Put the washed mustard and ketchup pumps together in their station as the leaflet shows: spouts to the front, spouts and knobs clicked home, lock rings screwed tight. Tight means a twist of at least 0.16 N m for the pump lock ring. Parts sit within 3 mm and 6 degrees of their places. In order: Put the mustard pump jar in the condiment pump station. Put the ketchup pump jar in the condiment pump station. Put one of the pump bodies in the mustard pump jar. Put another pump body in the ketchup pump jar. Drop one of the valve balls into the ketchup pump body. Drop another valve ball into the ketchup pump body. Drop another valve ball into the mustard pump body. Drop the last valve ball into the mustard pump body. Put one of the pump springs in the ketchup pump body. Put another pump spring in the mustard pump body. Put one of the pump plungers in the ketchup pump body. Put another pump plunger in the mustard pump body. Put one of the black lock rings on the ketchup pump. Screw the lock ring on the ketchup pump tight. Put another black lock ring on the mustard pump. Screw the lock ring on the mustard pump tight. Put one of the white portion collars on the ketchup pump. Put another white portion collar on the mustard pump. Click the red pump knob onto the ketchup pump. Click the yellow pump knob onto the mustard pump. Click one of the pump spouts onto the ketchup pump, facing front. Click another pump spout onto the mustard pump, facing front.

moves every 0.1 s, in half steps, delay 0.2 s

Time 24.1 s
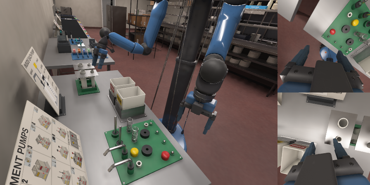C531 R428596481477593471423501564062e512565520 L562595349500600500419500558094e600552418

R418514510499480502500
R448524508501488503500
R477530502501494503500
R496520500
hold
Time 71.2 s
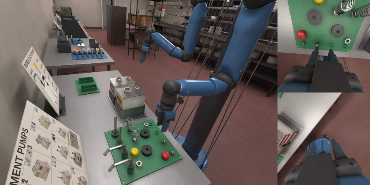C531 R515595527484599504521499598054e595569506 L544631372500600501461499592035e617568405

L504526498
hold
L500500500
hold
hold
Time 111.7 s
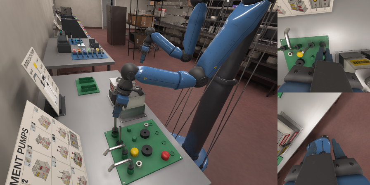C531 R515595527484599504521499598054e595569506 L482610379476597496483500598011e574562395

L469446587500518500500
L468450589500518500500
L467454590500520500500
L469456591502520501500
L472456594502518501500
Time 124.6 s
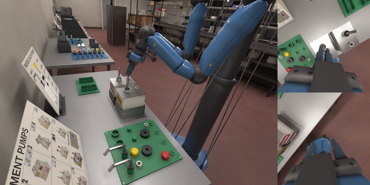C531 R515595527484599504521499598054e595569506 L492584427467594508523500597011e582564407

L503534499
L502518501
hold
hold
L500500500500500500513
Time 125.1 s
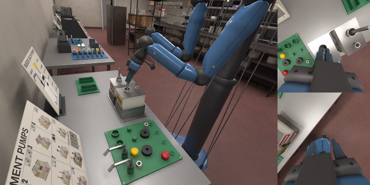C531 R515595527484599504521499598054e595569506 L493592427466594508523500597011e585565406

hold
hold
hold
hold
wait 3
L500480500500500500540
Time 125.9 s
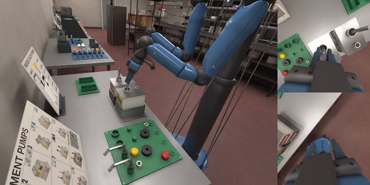C531 R515595527484599504521499598054e595569506 L493592427466594508523500597024e585565406

L501460498500498500540
L505452492499496497540
L512460481499492497538
L524488461500486496500
L537518441499482494500
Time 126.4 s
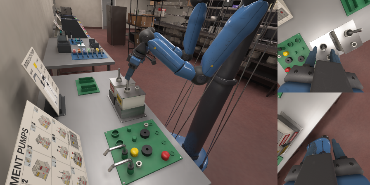C531 R515595527484599504521499598054e595569506 L494583425467594506520500598060e582565406

L544538429499478494500
L545550427500476493500
L547558428500476493500
L543560430500476493500
L541564434500476493500
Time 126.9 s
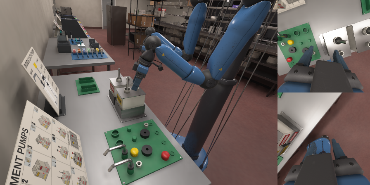C531 R515595527484599504521499598054e595569506 L505594407472596500499499600069e595568401

L539568437500476493500
L540572440500476493500
L538576443500476493500
L533580447500476493500
L530584452501476494500
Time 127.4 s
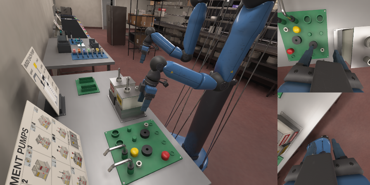C531 R515595527484599504521499598054e595569506 L516613390480598495476500597069e607569400

L527584460501476494500
L520580468501480494500
L512564481500486496500
L504546493501490498500
L501524498500496500500
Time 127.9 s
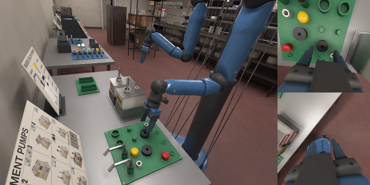C531 R515595527484599504521499598054e595569506 L522635380487599494458500591069e608569400

hold
hold
hold
hold
L500500500
hold
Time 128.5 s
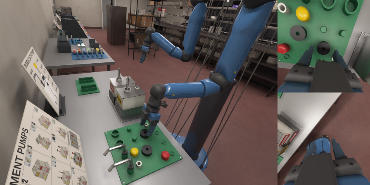C531 R515595527484599504521499598054e595569506 L522638380487599494456500590069e608569400

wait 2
L500516500
L500534500
L500538500
L500532500
L500520500
hold
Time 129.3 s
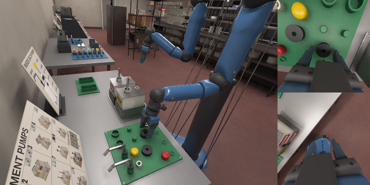C531 R515595527484599504521499598054e595569506 L522645380487599494456500590069e606569400

hold
hold
L502500501500500500476
L500500500
hold
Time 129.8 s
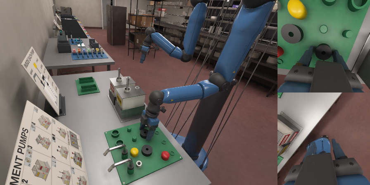C531 R515595527484599504521499598054e595569506 L522646380487599494456500590069e606569400

hold
hold
hold
hold
hold
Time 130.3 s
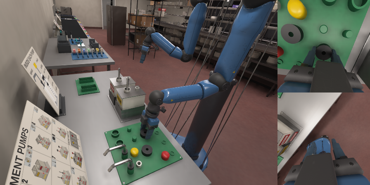C531 R515595527484599504521499598054e595569506 L522646380487599494456500590051e606569400

L500498500500500500493
hold
L500500500500500500504
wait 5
L501478503
L500454507
L500436523500502500500
L499426544
L496422559500504500500
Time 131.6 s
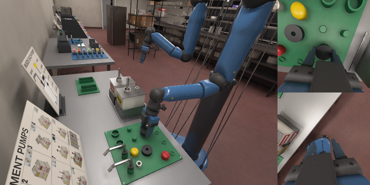C531 R515595527484599504521499598054e595569506 L522640381486599493456500590051e608569400

L494424567
L493428571501504498500
L490432574
L483434577501502498500
L478434578500504500500
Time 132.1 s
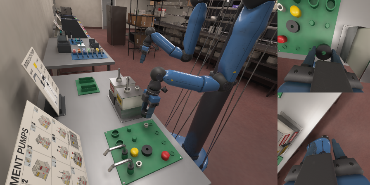C531 R515595527484599504521499598054e595569506 L521619398486599493459500591051e608569400

L470438575502504501500
L462442576503504499500
L455446576
L451448575501504498500
L447452573
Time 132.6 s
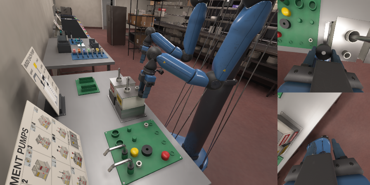C531 R515595527484599504521499598054e595569506 L513602419486599494462500593051e593567404

L444454571500504500500
L440456571
L436458569502504501500
L436460569502504501500
L436462569
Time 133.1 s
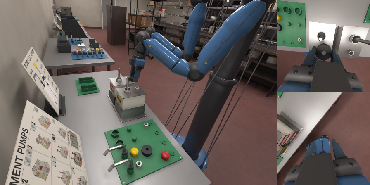C531 R515595527484599504521499598054e595569506 L497590439486599494465500594051e572560415

L433468569500504500500
L436476566
L450492554
L464510539501502503500
L481528519
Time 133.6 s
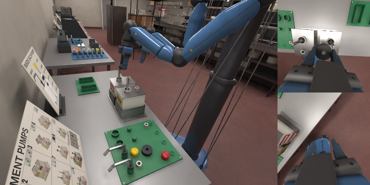C531 R515595527484599504521499598054e595569506 L480582457487599495468501595051e555546427

L497536505
L503524499
L501508498
hold
hold
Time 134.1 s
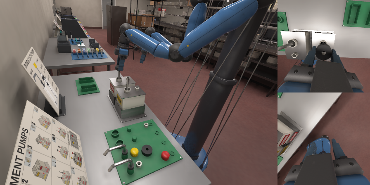C531 R515595527484599504521499598054e595569506 L476588461486599495468500595051e554545428

hold
hold
hold
L501506498
L500516500
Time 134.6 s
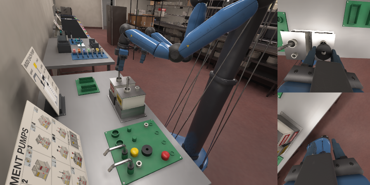C531 R515595527484599504521499598054e595569506 L476588461486599495468500595051e554545428

L500520500
L500520500
L500530500
L500542500
L500550500
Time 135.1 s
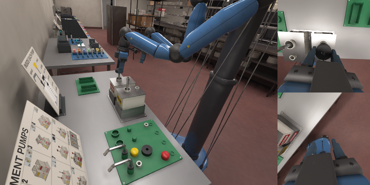C531 R515595527484599504521499598054e595569506 L476594461486599495468500595051e555546428

L500550500
L502540501
L502526501
L500512500
L500504500
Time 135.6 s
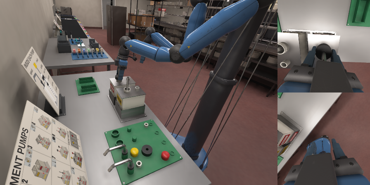C531 R515595527484599504521499598054e595569506 L476606461486599495468500595051e556547427

hold
hold
L500504500501544498500
L500504500501586498500
L500504500500600500500
